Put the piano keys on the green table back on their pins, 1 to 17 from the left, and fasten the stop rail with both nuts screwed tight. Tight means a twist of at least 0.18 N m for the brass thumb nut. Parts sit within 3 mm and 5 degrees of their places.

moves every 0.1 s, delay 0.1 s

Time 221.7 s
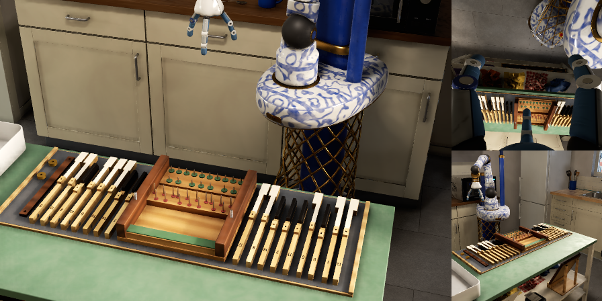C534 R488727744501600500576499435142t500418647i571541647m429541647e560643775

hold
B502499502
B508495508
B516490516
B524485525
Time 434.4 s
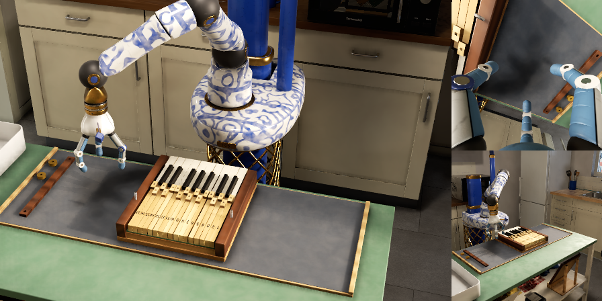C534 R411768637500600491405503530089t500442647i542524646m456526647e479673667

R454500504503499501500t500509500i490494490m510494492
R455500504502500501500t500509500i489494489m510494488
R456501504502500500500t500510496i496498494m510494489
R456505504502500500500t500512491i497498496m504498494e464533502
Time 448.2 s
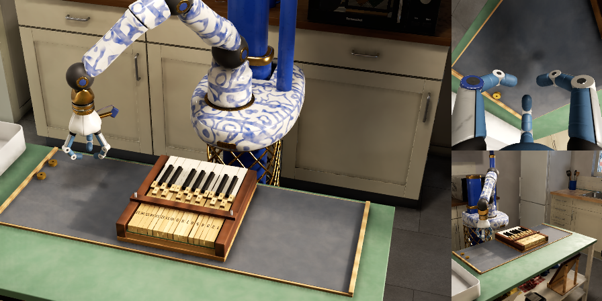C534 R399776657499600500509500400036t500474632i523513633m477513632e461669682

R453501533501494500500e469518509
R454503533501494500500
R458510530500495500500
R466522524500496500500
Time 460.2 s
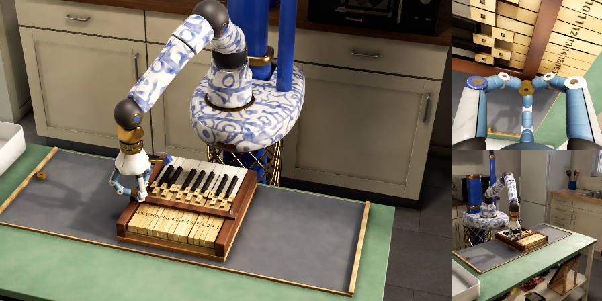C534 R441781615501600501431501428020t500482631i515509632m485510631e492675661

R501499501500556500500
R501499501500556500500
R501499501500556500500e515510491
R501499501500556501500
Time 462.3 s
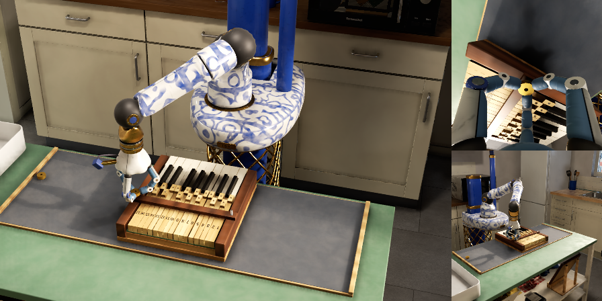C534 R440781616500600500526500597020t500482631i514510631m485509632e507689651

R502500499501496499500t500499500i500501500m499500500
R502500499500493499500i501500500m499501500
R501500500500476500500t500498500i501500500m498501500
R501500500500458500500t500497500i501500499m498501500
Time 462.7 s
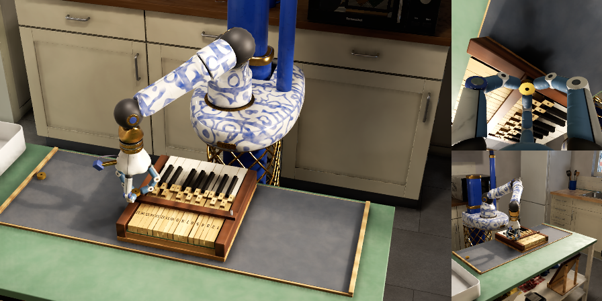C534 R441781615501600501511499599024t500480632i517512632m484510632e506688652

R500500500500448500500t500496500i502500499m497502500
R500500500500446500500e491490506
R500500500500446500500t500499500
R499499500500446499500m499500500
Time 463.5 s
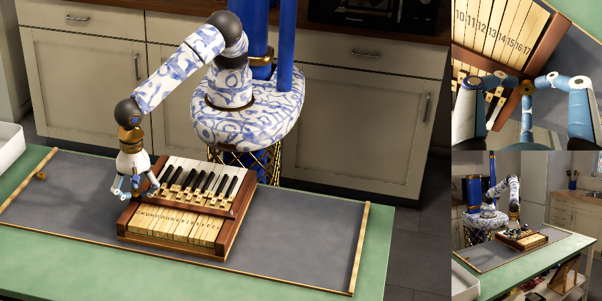C534 R441781615500600501403500524030t500477632i519512632m480512632e498679657

R500500500500446500500
R500499500500446499500m499500500
R500499500501447499500
R499500500500447500500
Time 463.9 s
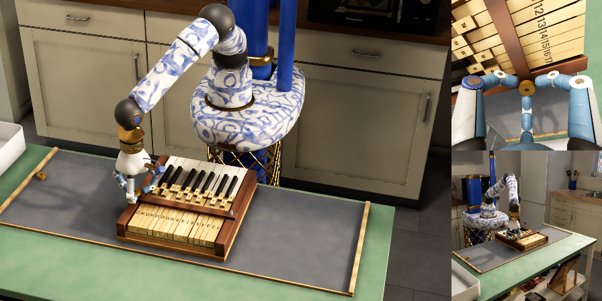C534 R441781615501600501419501441032t500476633i520512632m479512632e492675661

R500500500500446500500
R500499501500447500500e489494507
R500500500500447499500
R500500500500447499500
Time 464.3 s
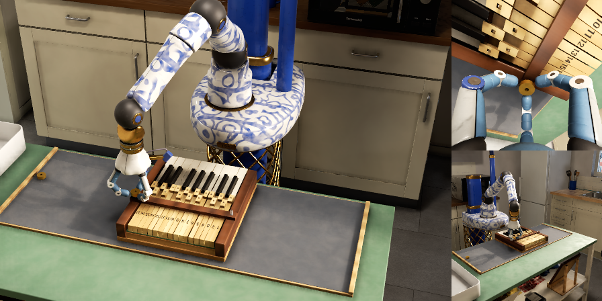C534 R441781615500600501474501403032t500476633i520512632m479512632e488673664

R499500500500446500500
R500500500500446500500
R500499500500447500500
R500499500500447500500e489498506
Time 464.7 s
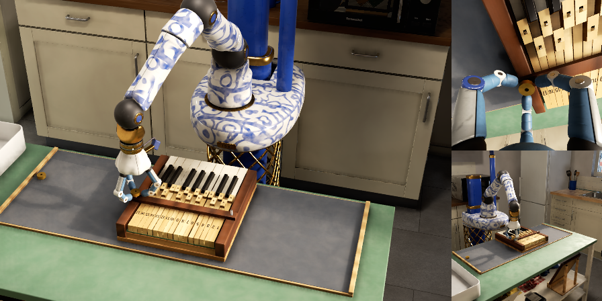C534 R441781615501600501549500413032t500476633i520512632m479512632e482671667

R500500501500446500500
R500500500501446499500
R499500501501447499500
R500500500500451500500t500503500i498499500m502499500
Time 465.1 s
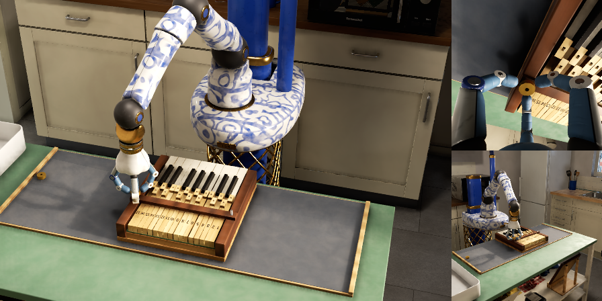C534 R440781615501600501598499482032t500476633i520512632m479512632e475671671

R500500500499467500500t500505500i496498500m507496500
R500499500500485500500t500505500i496498500m509495500
R500500500500496500500t500504500i496498500m504498500
R501500500500502500500t500503500i496498500m499501500
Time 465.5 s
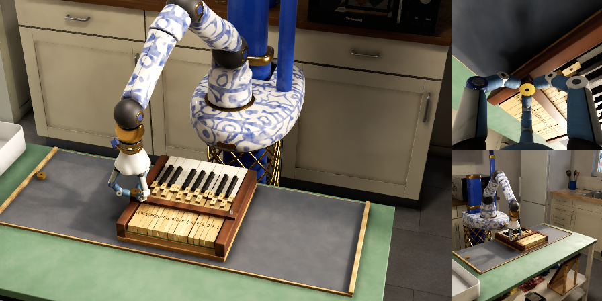C534 R441781615500600501599499513022t500481633i517510633m484509633e473670672

R500500501500522500500t500499499i498499499m502499498
R500500501500543500500t500502497i495497496m507496496
R500500500500555500500t500504496i493497495m510494494e516501491
R500500500500557500500t500505497i492497495m510494494
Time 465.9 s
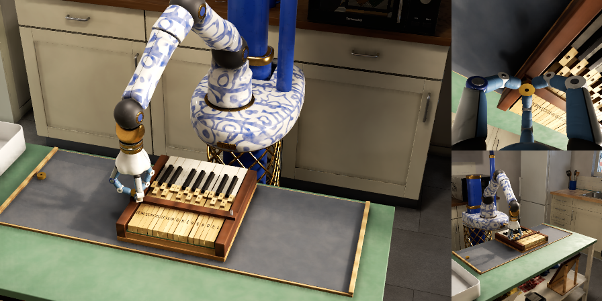C534 R441781615501600501593499463021t500482631i516508632m485510632e477671670

R500499500500557501500i491497495m510493494
R500499500500557501500t500505498
R500499500500557500500i490497495
R500499500500557500500t500505497
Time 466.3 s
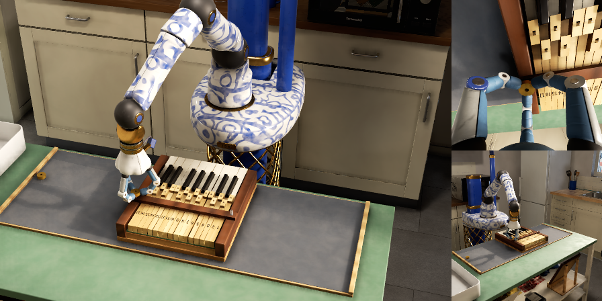C534 R441781615501600501545501411020t500482631i516507632m485509632e481671667

R500499500500557500500e516505490
R500499500500557501500
R500500500500557501500m510493493
R500499500500557500500
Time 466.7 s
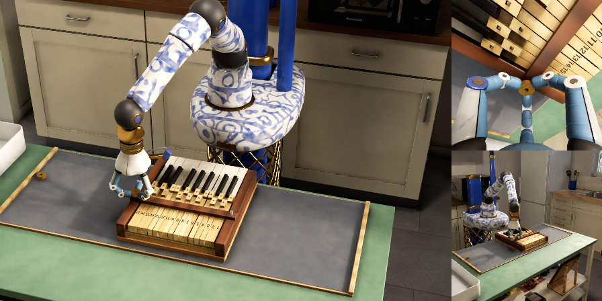C534 R441781615500600501456501410019t500482631i516507632m485509632e489674663

R500499500500557500500
R500499500500557500500
R500499501500557501500e516509491
R500500501500557501500
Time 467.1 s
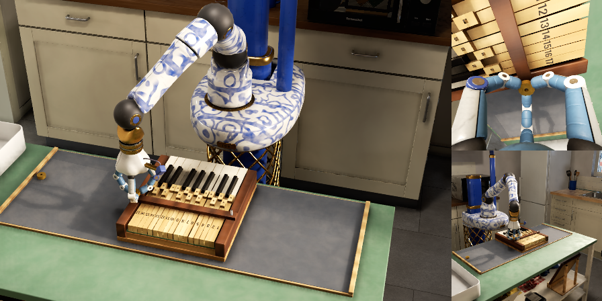C534 R440781615501600501404501472019t500482631i516507632m485509632e494677659

R501499500500557501500
R501499500500557500500
R501500500500556500500
R501499500500556501500e514512492
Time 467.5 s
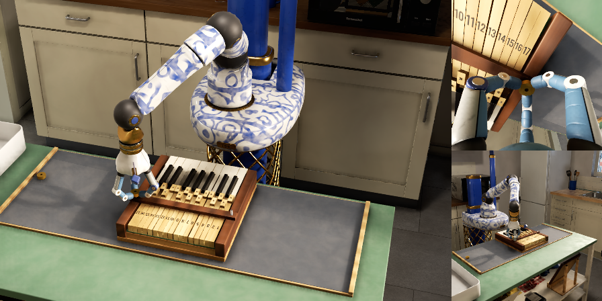C534 R440781615501600501414500551019t500482631i516507632m485509632e499681656

R501499500500557501500
R501500500500557501500i490499495
R501500500500557500500
R501500500500557500500e512513493
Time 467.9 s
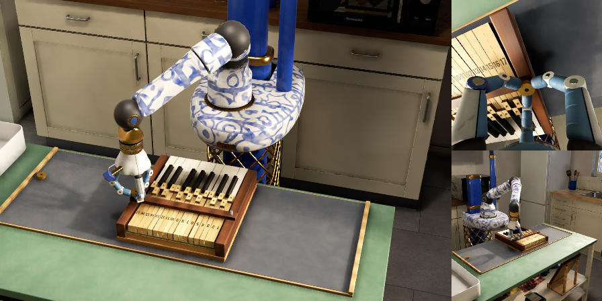C534 R440781615501600501468499595019t500482631i516507632m485509632e503685654

R501500500500557501500
R502500500500557501500
R502500500500557500500
R502500500500553500500e508514494
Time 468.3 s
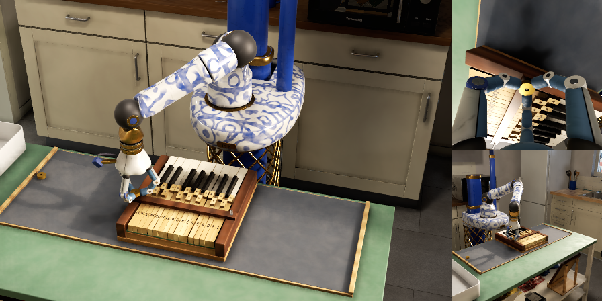C534 R440781615501600501548499588019t500482631i516507632m485509632e508690651

R501500500500534500500
R501500500500514500500
hold
hold
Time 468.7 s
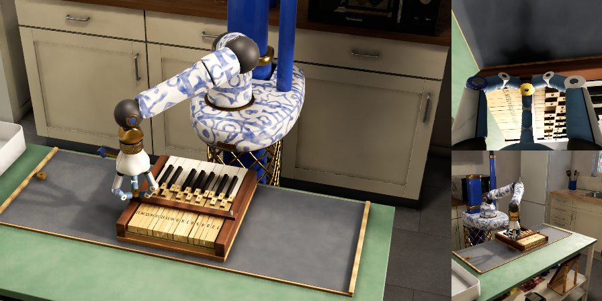C534 R440781615501600500580499561020t500482631i516507632m485509632e510694649

R502499500501498500500t500503499i492499496m508495495
R502499500501497500500t500501500i497499499m503498499
R501500500500497500500t500500499i501500500m499500500
R501500500500493500500t500499499i501501500m499501500
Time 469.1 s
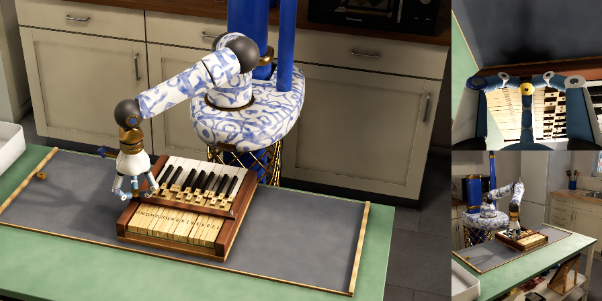C534 R440781615501600501578499562021t500481632i517507633m485509633e510694649

R501500500500475500500t500498499i501501499m498501499
R501500500500456500500t500498500i501502500
R500499500500446500500t500496500i503502500m496502500e493489505
R499499500500444500500t500498500i503502499m497502500
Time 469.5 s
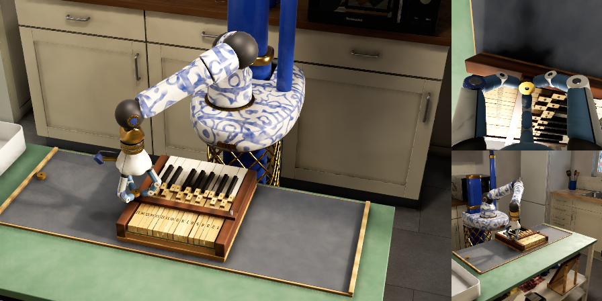C534 R441781615501600501545499589026t500478631i519509633m483510632e508691650

R499499500500444499500i503501499
R500499501500444499500i501501500m498501500
R499499500500444500500e491489506
R500499500500444500500t500499501
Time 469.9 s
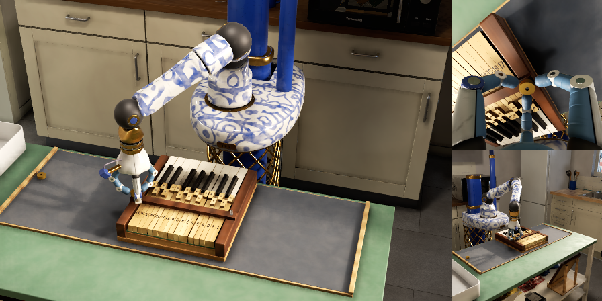C534 R441781615501600501457500591032t500477631i522511632m480512632e504685654

R500500500500444500500i499501500
R499500500500444500500
R499500501500444499500
R500499500500445499500e489491506
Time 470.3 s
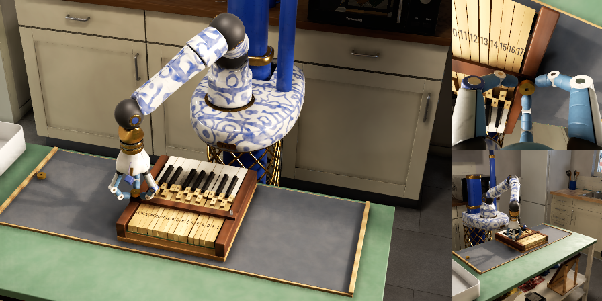C534 R440781615501600501405500531032t500476632i521512632m479512632e498680657

R500499500500445499500
R500500500500444500500
R499500500500444500500
R500499501500444500500
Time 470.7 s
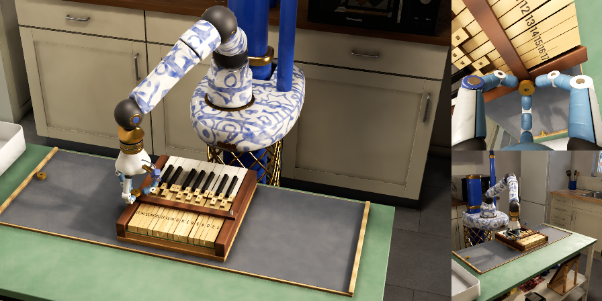C534 R440781615500600501407501463032t500476632i521512632m479512632e495677659

R500499500500444499500
R500500500500445499500
R499500500500444500500e488496507
R500500500500444500500
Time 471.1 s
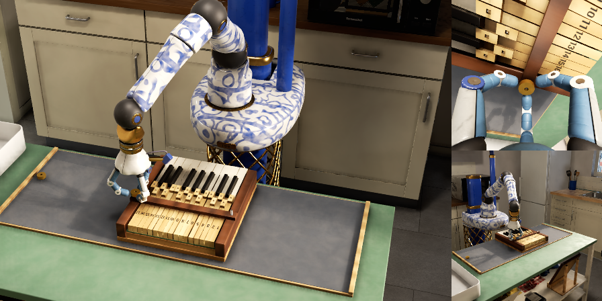C534 R440781615500600501473501404032t500476632i521512632m479512632e488673664

R500499500500445500500
R500499500500445499500
R500500501501444499500
R500500500500444500500
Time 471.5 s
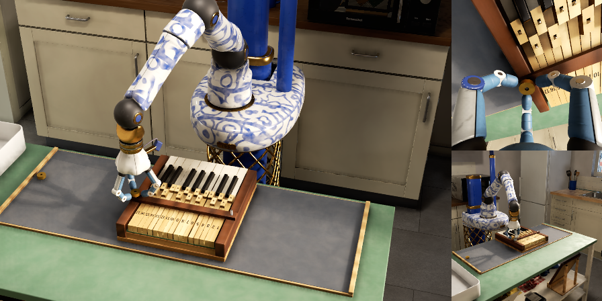C534 R441781615501600501550500414032t500476632i521512632m479512632e482671667

R500500500500444500500
R500500500500444500500e488498506
R499500500500445500500
R499500500500448500500t500503500i498499500m502499500
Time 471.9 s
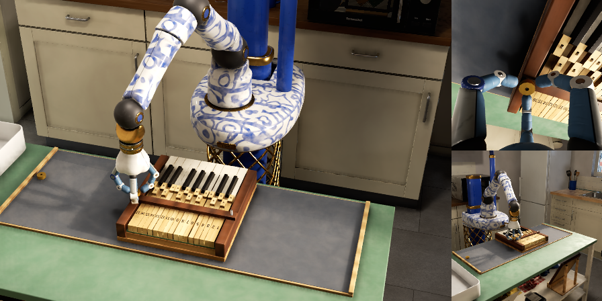C534 R441781615500600501597500476032t500476632i521512632m479512632e476670670

R500500501500466500500t500509500i493496500m507496500
R500499500500485500500t500501500i499499500m501499500
R501499500500496500500t500502498i496498497m504497497
R500500500500502500500t500499499i499499499m501499499
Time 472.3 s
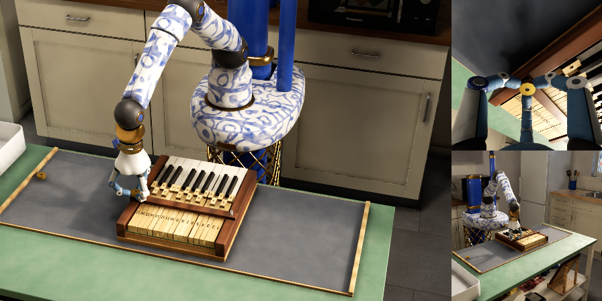C534 R441781615500600501600500509024t500480632i518510632m483510632e474670672

R500500501500522500500t500503499i495497498m505497498
R500500500500543500500t500505498i492496496m508496496
R500500500500555500500t500506497i490495495m510494495
R500500500500557500500e516503490
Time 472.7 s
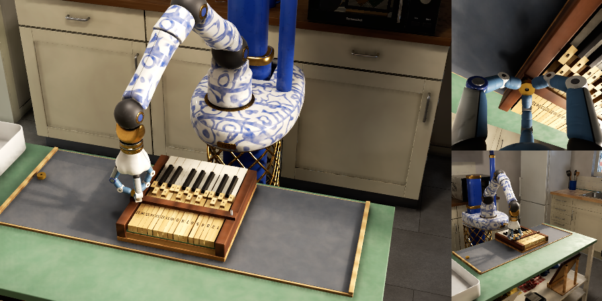C534 R441781615501600501591500459020t500482631i516508631m485509631e477670670

R500499500500557500500
R500499500500557500500
R500500500500557500500
R500500500500557501500
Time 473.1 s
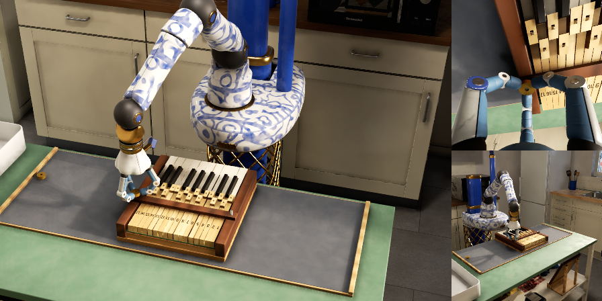C534 R441781615501600501532500405020t500482631i516507632m485509632e483672666

R500500500500557501500
R500500500500557500500e516507490
R500500500500557500500
R500500500500557500500
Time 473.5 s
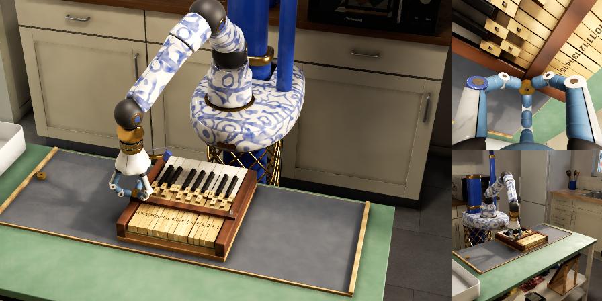C534 R441781615501600501452501412020t500482631i516507632m485509632e490674662

R500500500500557500500
R500500500500557501500i490498494m508494494
R500500500500557501500
R500500500500557500500e515510490
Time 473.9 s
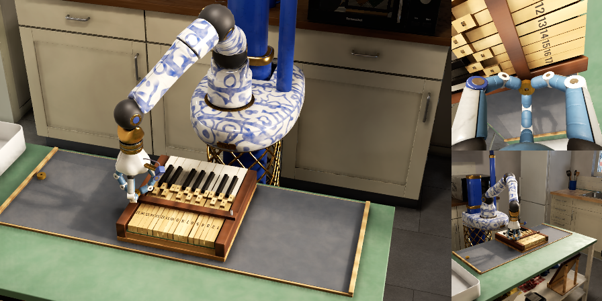C534 R441781615501600501406501466020t500482631i516507631m485509632e493676660

R500500500500557500500
R500500500500557501500
R501500500500557501500
R501500500500556501500
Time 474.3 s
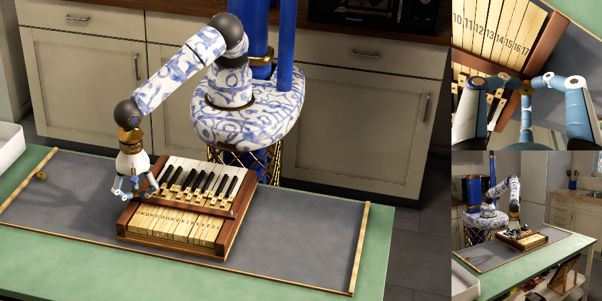C534 R440781615501600501416500554020t500482631i516508631m484509632e500682655

R501499500500556500500e513513492
R501499500500557500500
R501500500500557501500
R501500500500557501500
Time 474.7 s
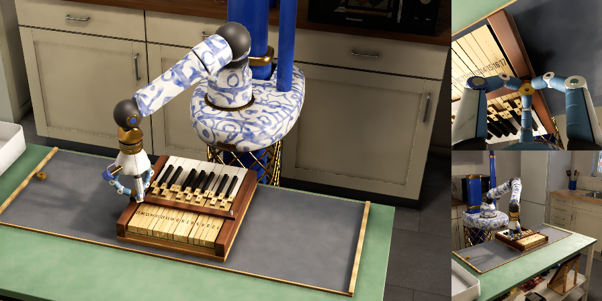C534 R440781615501600501472500596020t500482631i516508631m485509632e504686653

R501500500500557500500
R501500500500557500500e510515493
R502500500501557501500
R502500500501553501500
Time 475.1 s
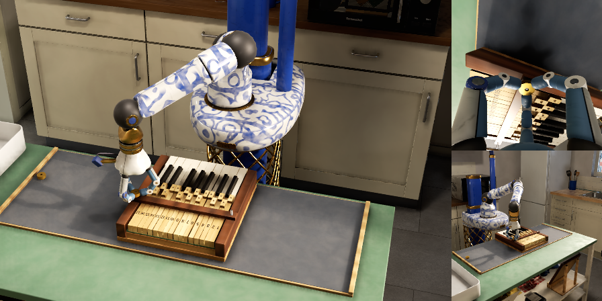C534 R440781615500600501560499580020t500482631i516507631m485509631e509692650

R501500500500534500500
hold
Ri490499495
hold
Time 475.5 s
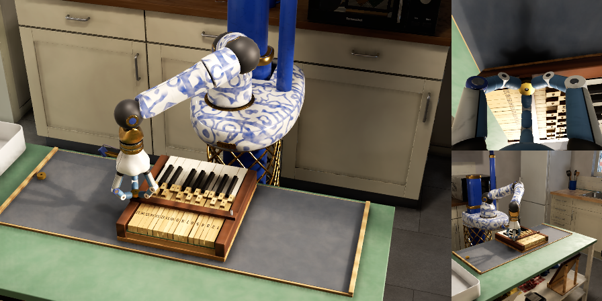C534 R440781615500600500581499558020t500482631i516507631m485509631e510694649

Rt500504498i492499496m506496496
Rt500501500i497499499m502499499
R502500500500498500500t500499500i501500500m500501500
R502500499500497500500t500499500m499501500
R501500500501493500500t500498500i501501500m498501500
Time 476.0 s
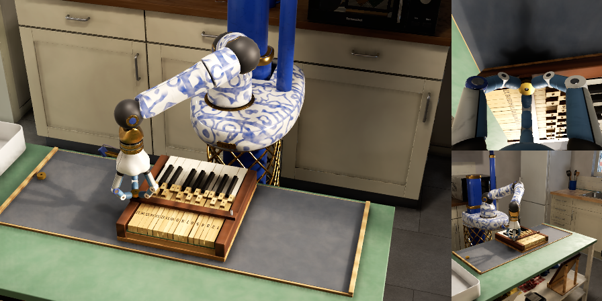C534 R440781615500600500581499559021t500481632i517507632m484509632e510694649

R500500500501475499500t500498500i501502500m498501500
R500500500500456499500t500497500i502502500m497501500e494491504
R500499500499446500500t500497499i502502499m498501500
R500499500500444500500t500499499i502501499
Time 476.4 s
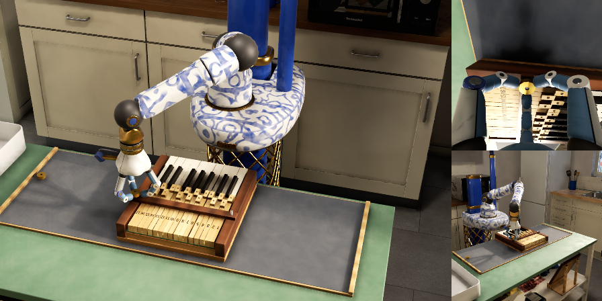C534 R441781615501600501549499587028t500477632i519510632m482510632e508690651

R499499500500443500500e492489505
R499500500500443500500m499501500
R500500500500444500500t500500501i500501501
R500499501500444499500m499501500
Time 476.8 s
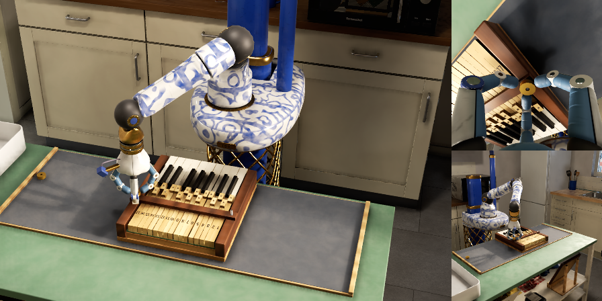C534 R440781615500600501479499598030t500477631i521510631m481511632e505687652

R500499500500444499500t500499501i500501501
R499499500500444500500i500501501m499501501e489490507
R500500500500444500500
R500500500500444499500
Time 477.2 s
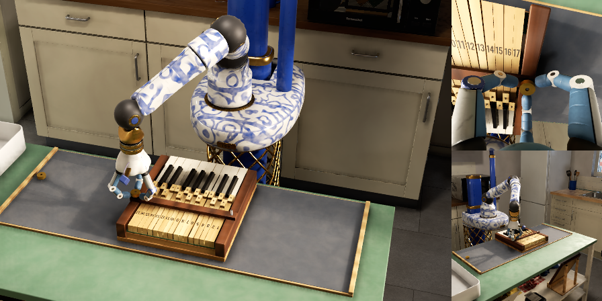C534 R440781615500600501410500544032t500476632i521512633m480512632e499681656

R499500501500444499500
R499499501500444500500e488491507
R500499500500444500500
R500500500500444499500
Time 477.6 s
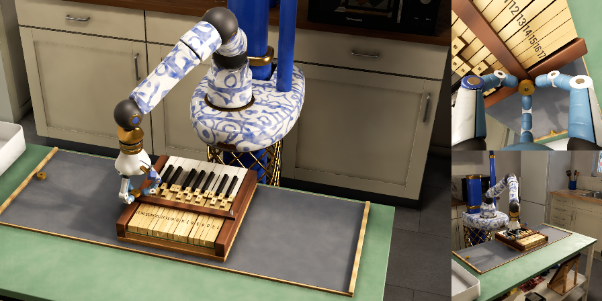C534 R440781615500600501406501465032t500476632i521512633m479512633e494677660

R499500500500444499500
R500500500500444500500
R500499500500444500500
R500499500500444500500e488495507
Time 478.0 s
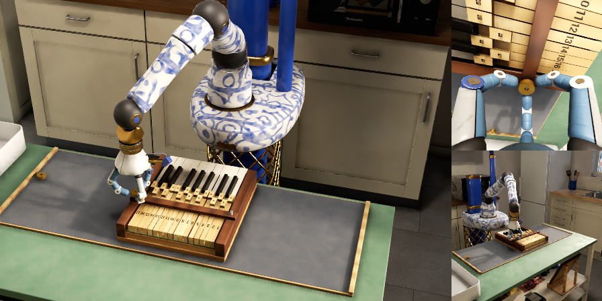C534 R440781615500600501452501412032t500476632i521512633m479512633e489674663

R500499500500444499500
R501500500500444499500
R500500500500444500500
R499500500500444500500
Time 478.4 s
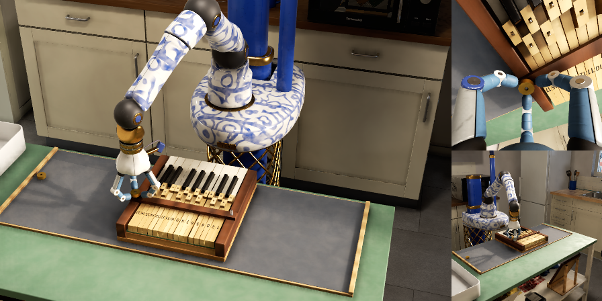C534 R441781615501600501540500408032t500476632i521512633m479512633e482671667

R500500500500444500500
R500500501500444500500e488498506
R500500501500444500500
R500500500501447500500t500503501i497499500m502498500
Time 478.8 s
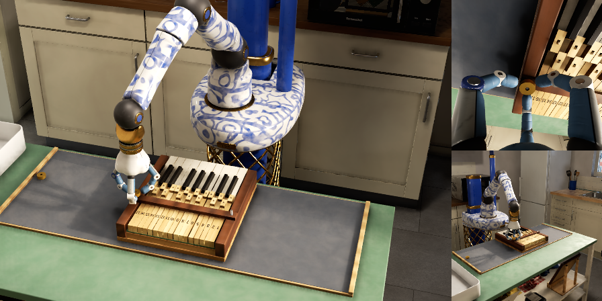C534 R441781615501600501594500466032t500476632i521512633m479512633e477670670

R500500500500465500500t500508501i495497500m504497500
R500500500500485500500t500505500m504497500
R500499500500496500500t500504500i495497500m505497500
R500500500500502500500t500498500i498499500m502499500
